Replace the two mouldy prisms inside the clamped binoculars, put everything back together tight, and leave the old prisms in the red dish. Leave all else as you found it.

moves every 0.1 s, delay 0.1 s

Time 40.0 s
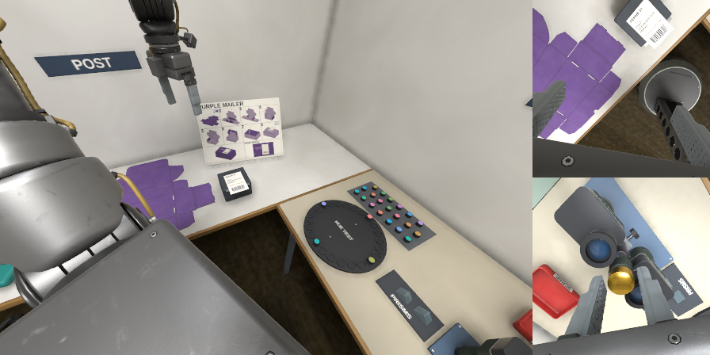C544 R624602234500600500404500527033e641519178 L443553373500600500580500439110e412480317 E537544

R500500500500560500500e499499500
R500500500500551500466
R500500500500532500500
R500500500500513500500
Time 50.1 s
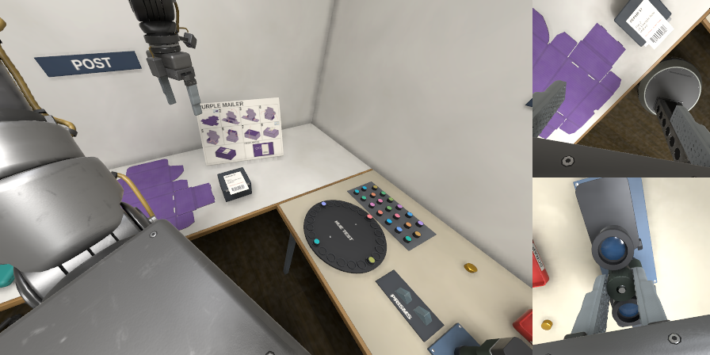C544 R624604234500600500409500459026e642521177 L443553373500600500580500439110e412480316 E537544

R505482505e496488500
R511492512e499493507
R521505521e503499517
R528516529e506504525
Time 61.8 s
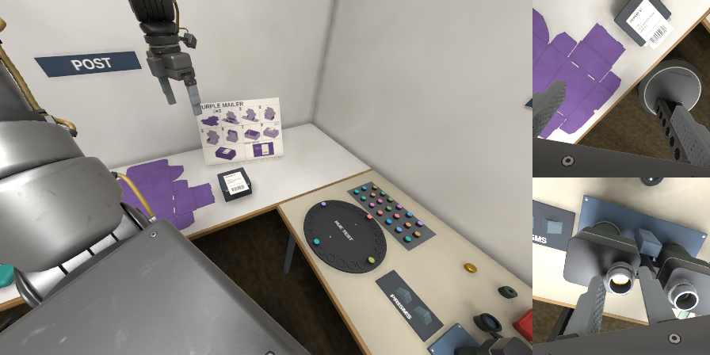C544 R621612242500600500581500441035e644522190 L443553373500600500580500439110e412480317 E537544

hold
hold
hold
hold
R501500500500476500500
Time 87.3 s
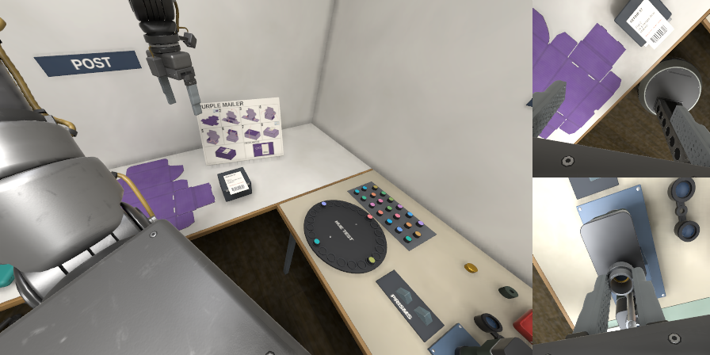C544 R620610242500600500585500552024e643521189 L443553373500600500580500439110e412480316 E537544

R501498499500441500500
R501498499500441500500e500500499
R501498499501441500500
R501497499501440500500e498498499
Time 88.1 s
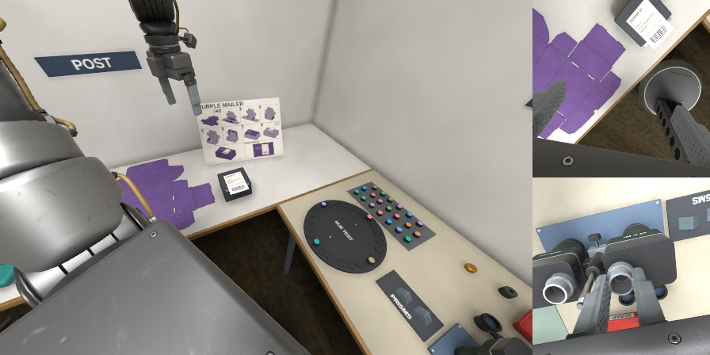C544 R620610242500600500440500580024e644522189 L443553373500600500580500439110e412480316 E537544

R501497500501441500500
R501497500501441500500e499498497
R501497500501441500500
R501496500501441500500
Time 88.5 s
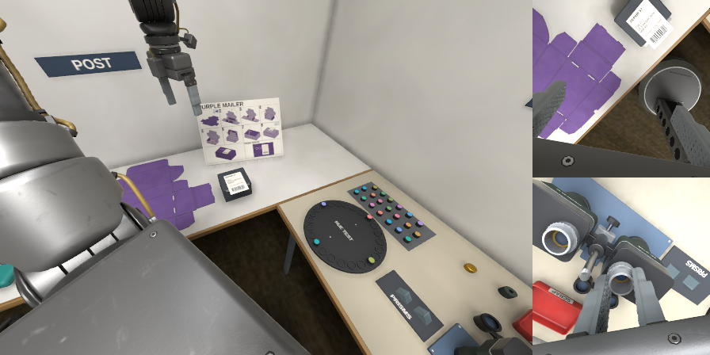C544 R620610242500600500401500511024e644522189 L443553373500600500580500439110e412480316 E537544

R501496500501441500500e500499497
R501496500501440500500e499498498
R501496500501440500500e499498498
R500496500501441500500e499499498
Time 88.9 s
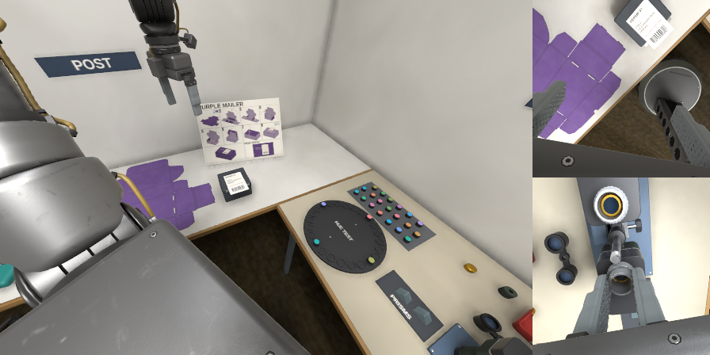C544 R620610242499600500425500434024e644522189 L443553373500600500580500439110e412480316 E537544

R500496500501440500500e499499498
R500498499500444499500e500500500
R500500499500464500500
R500500500500486500500
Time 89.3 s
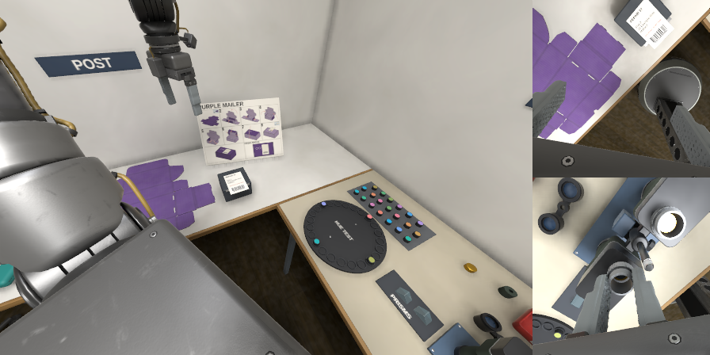C544 R621609242500600500487500401024e644522189 L443553373500600500580500439110e412480317 E537544

hold
hold
hold
R500494500
R500488500
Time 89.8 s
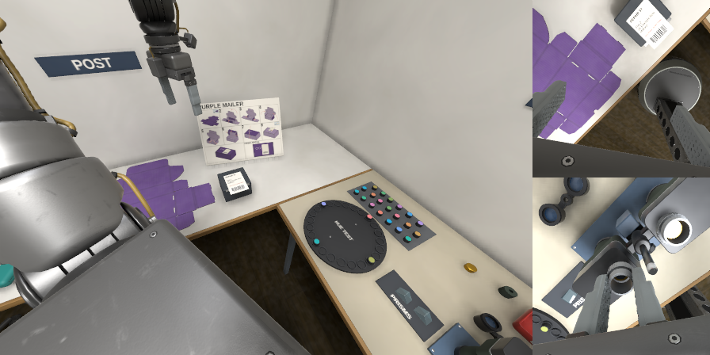C544 R621609242500600500489500401024e644522189 L443553373500600500580500439110e412480317 E537544

R500480500
R501475500500501500500
R504475499500509500500e492483492
R510480497500518500500e491482490
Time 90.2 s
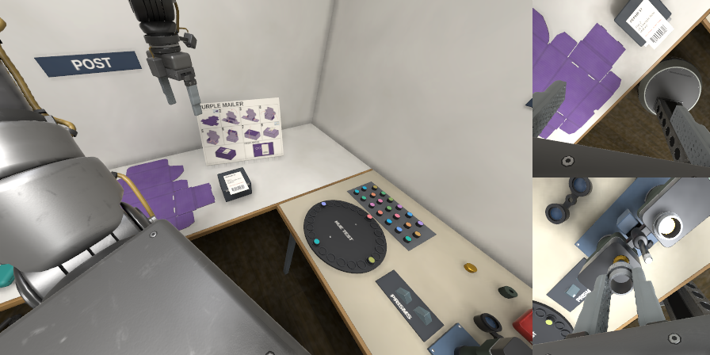C544 R621601242500600501487501401024e641517186 L443553373500600500580500439110e412480316 E537544

R520494494499524500500e496493487
R530508492500526500500e502509486
R537521490500526500500
R539529489500524500500
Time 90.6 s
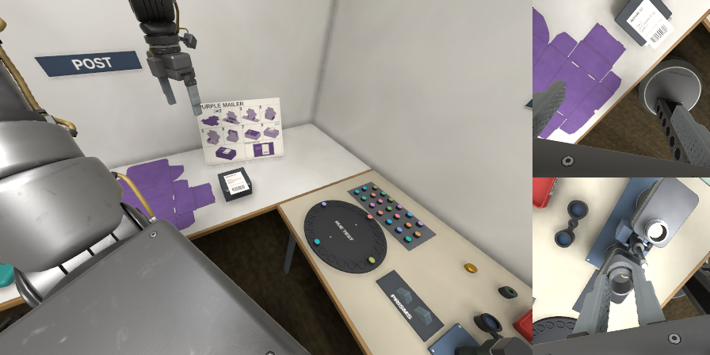C544 R630600240500600501455500411024e642518180 L443553373500600500580500439110e412480316 E537544

R538535489500522500500
R536538490500521499500
R533539491500521499500
R530539492500522499500
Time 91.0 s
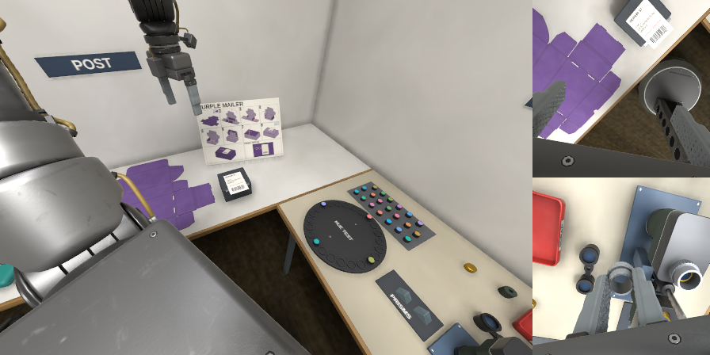C544 R645614236499600500430500429024e645529177 L443553373500600500580500439110e412480317 E537544

R525537493500521500500
R519532495500519500500
R512525497500516499500
R506517499500513499500
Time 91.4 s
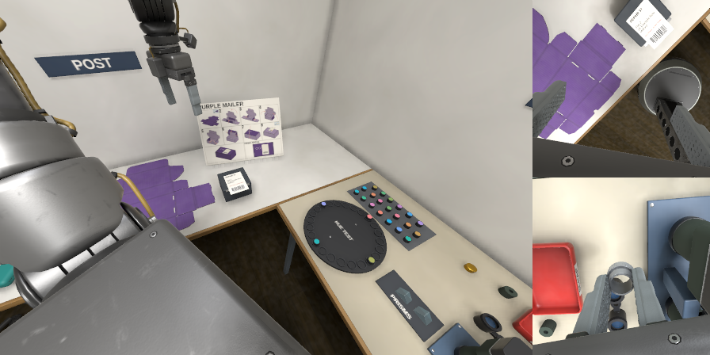C544 R654628233499600500413499451024e646536178 L443553373500600500580500439110e412480317 E537544

R501509500500508499500
hold
R500500500
hold
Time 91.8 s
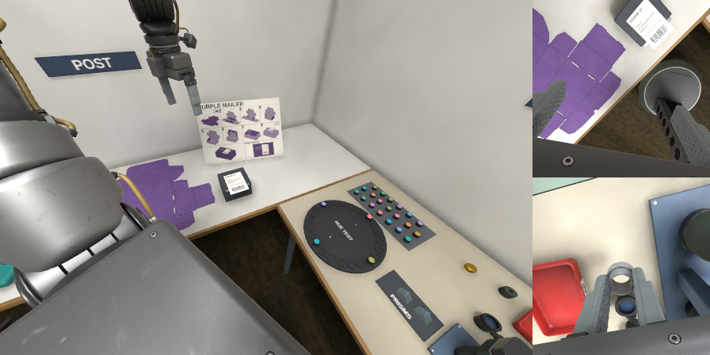C544 R655632233500600500408500460024e647538178 L443553373500600500580500439110e412480316 E537544

hold
R500510500e502511499
R499522500e503519501
R499534499e504525503
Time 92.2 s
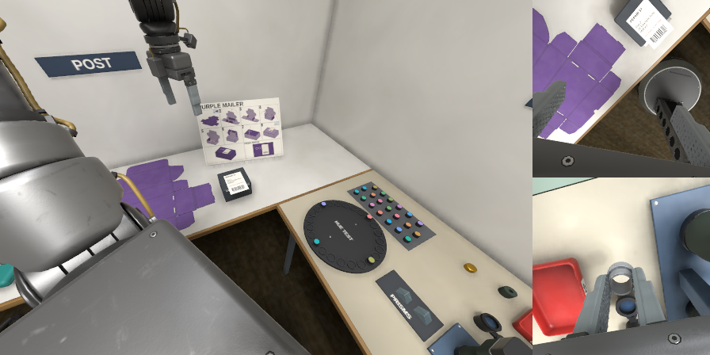C544 R656634233500600500408500460024e648542178 L443553373500600500580500439110e412481317 E537544

R501537500e503523505
R501531500e503520502
R500521500501500500500e501516502
R499509501e501507498
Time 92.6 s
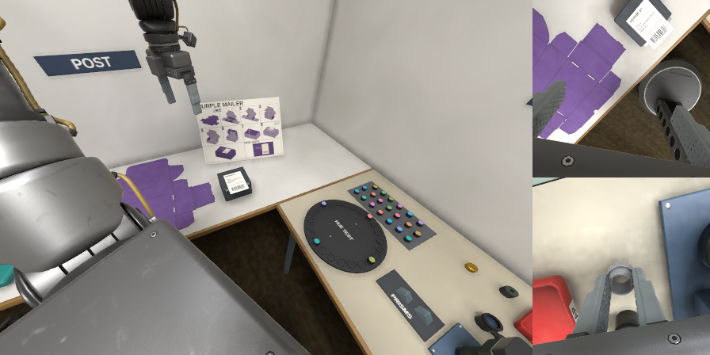C544 R655647233500600500408500460024e648550180 L443553373500600500580500439110e412480317 E537544

Re500505498
hold
hold
hold
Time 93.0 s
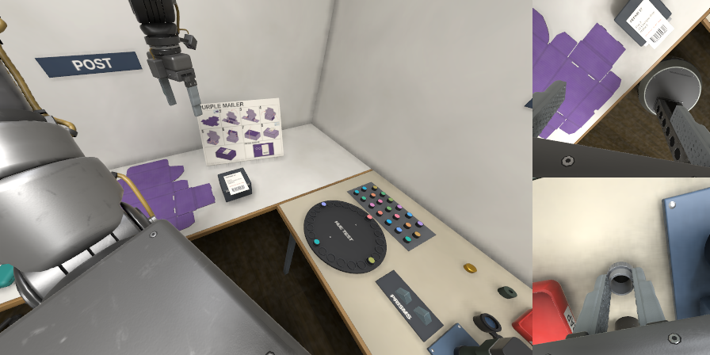C544 R655649233500600501408500460024e649551179 L443553373500600500580500439110e412480317 E537544

R500500499500500500516
hold
hold
hold
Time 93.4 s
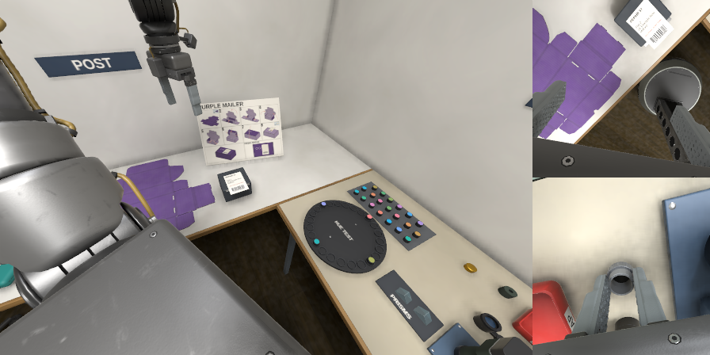C544 R655649233500600501408500460039e648551179 L443553373500600500580500439110e412480317 E537544

hold
hold
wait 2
R500489500
R500476500500500500530
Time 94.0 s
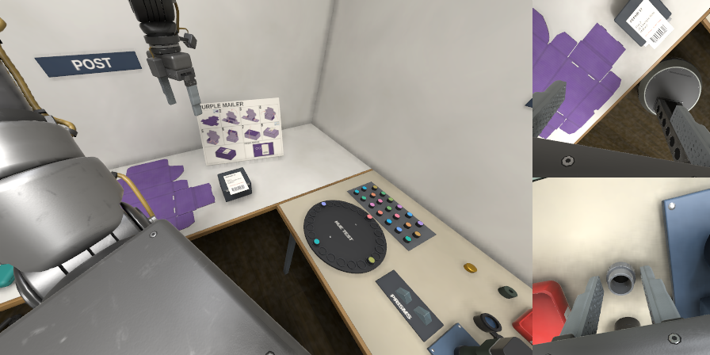C544 R655648233500600501408500460040e648550179 L443553373500600500580500439110e412480317 E537544

R498461502
R494451503
R489443505e496472497
R484443506e495466501
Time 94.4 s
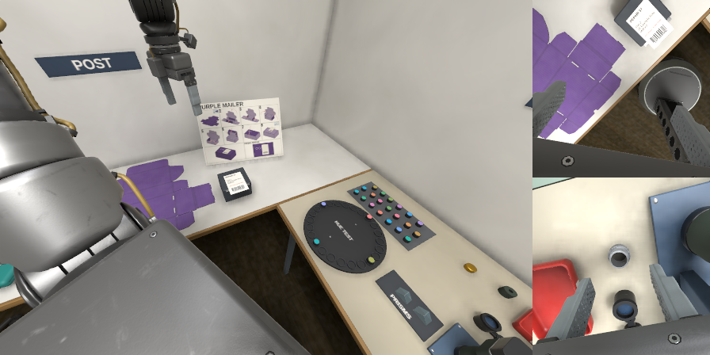C544 R653629234500600501408501460070e647543176 L443553373500600500580500439110e412480317 E537544

R479443508e493459505
R475446510e491457508
R470450512499500501500e490457511
R466453513e487456514
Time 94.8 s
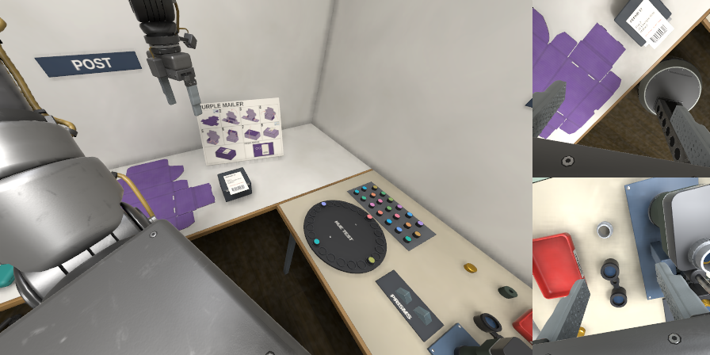C544 R644607238500600501408501460070e644526178 L443553373500600500580500439110e412480317 E537544

R461460515e487460517
R457470517e489468520
R458490516e494482523
R463510514
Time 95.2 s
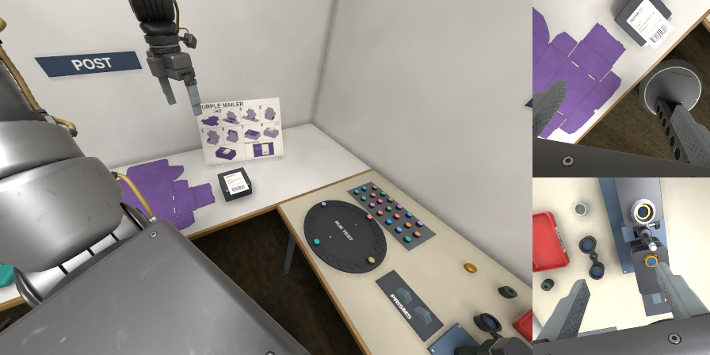C544 R628595244500600500408501460070e640513185 L443553373500600500580500439110e412480317 E537544

R472533511
R481547508
R490550504
R495544502
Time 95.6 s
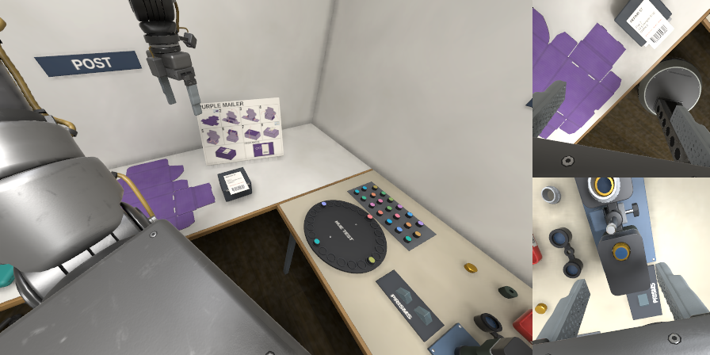C544 R619611247500600500408500460070e643520196 L443553373500600500580500439110e412480316 E537544

R498531500
R499519499
R499509500
R500504500
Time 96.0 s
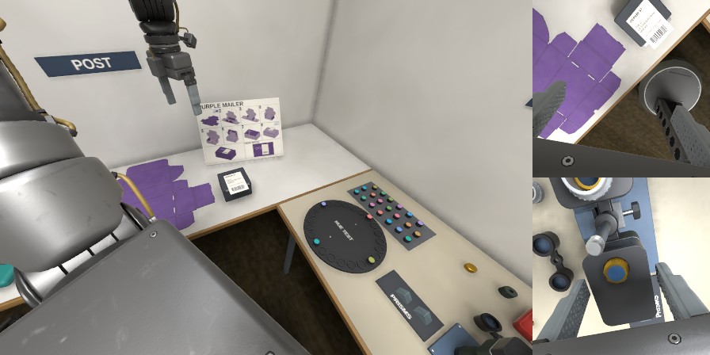C544 R618621247500600500408500460070e645526199 L443553373500600500580500439110e412480316 E537544

hold
hold
hold
R499499500500500500460
R499499500500500500460
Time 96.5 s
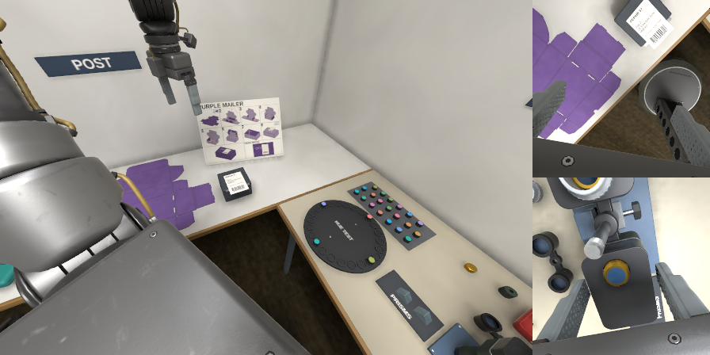C544 R618621247500600500408500460070e645526199 L443553373500600500580500439110e412480316 E537544

R500500500500500500460
R500500500500500500460
R500500500500500500490
R500500500500500500490
R500500500500500500490
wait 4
R500492500
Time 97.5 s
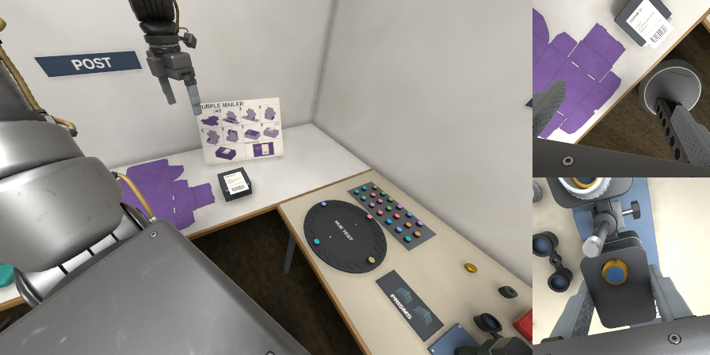C544 R618621247500600500408500460053e645526199 L443553373500600500580500439110e412480316 E537544

R500483500
R500473500
R500470501
R500473508
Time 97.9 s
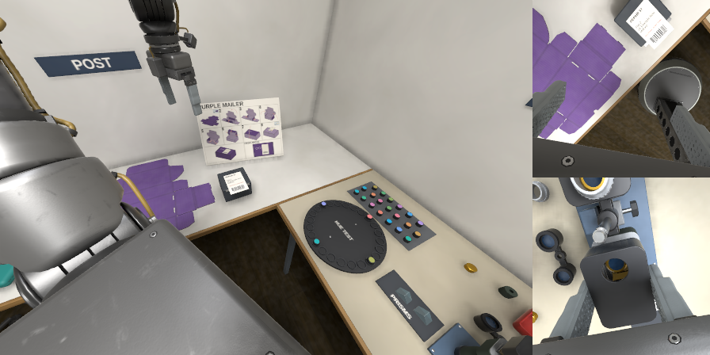C544 R618612248500600501408500460053e643521196 L443553373500600500580500439110e412480316 E537544

R501482517
R502497532
R502510544e495499544
R501521550e494505552
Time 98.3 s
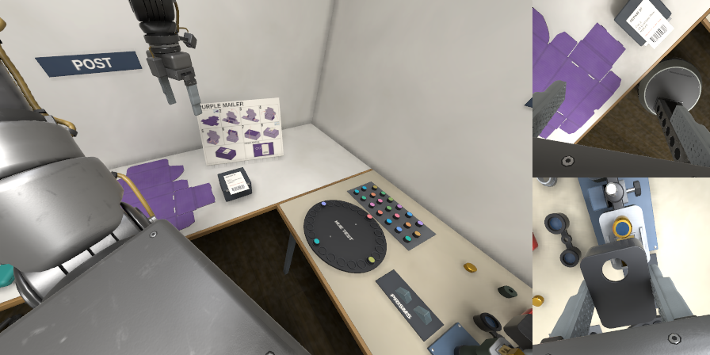C544 R619609259499600500408499460053e641518207 L443553373500600500580500439110e412480317 E537544

R501526551
R501531550
R502533547
R502537544
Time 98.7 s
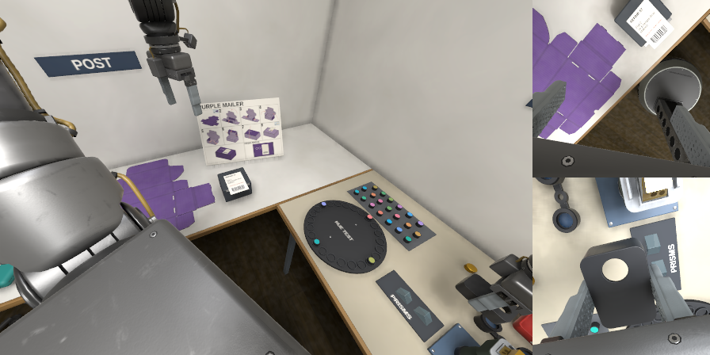C544 R619621279499600499408499460053e639525227 L443553373500600500580500439110e412480316 E537544

R501540541
R501543538
R501545533
R501542523
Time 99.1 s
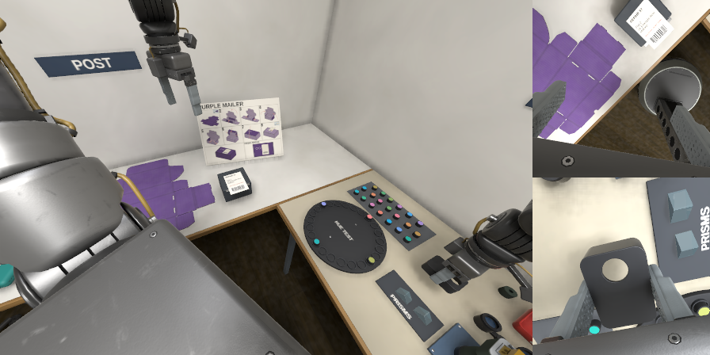C544 R620638294499600500408499460053e634537243 L443553373500600500580500439110e412480316 E537544

R500538514
R501528506
R501519501
R500509499e498503503
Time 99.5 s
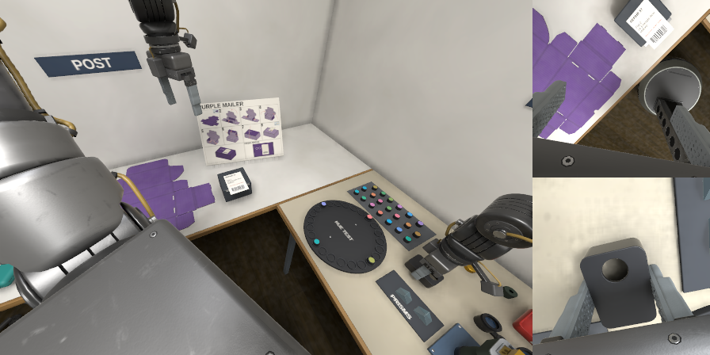C544 R620650298499600500408500460053e632547248 L443553373500600500580500439110e412480316 E537544

hold
hold
hold
hold
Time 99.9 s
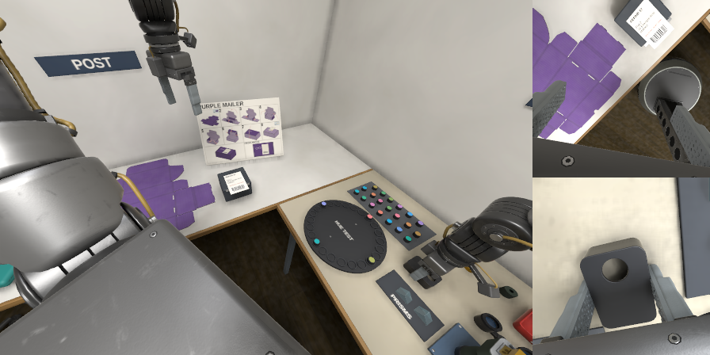C544 R620650298500600500408500460053e632546248 L443553373500600500580500439110e412480316 E537544

R501500500500500500517
hold
hold
hold
hold
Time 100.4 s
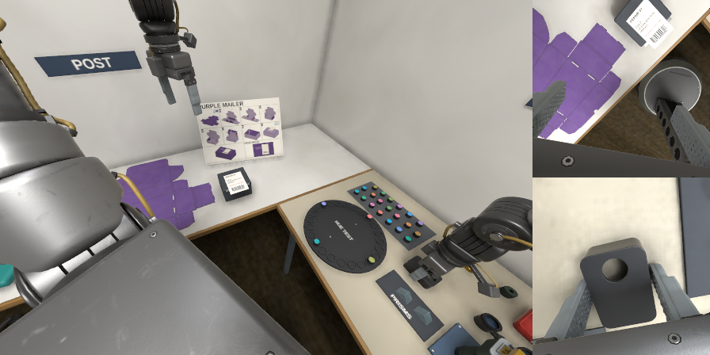C544 R620650298500600500408500460070e632546249 L443553373500600500580500439110e412480316 E537544

hold
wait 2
R500490500
R500479499
R500466495
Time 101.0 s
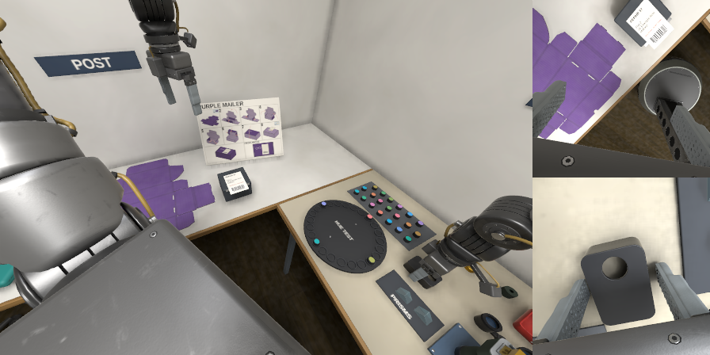C544 R620647298500600500408500460070e632543248 L443553373500600500580500439110e412480316 E537544

R499459489500500500466
R499455478
R498458467
R498462459
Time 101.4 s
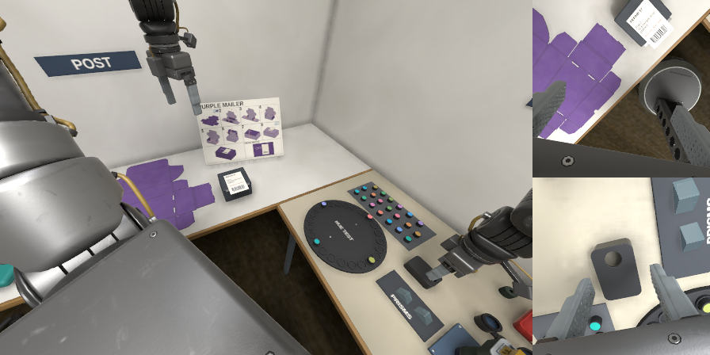C544 R620630290500600501408500460044e636531237 L443553373500600500580500439110e412480316 E537544

R497466455
R497470453
R497472451e508479455
R497476451
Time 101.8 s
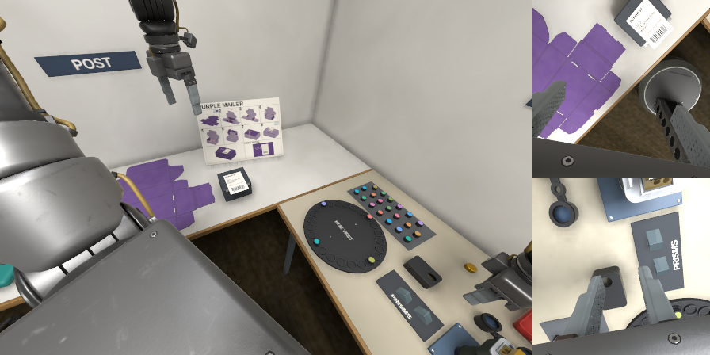C544 R618617271500600501408500460036e640522219 L443553373500600500580500439110e412480316 E537544

R497479451
R498486455
R498493463
R499504475
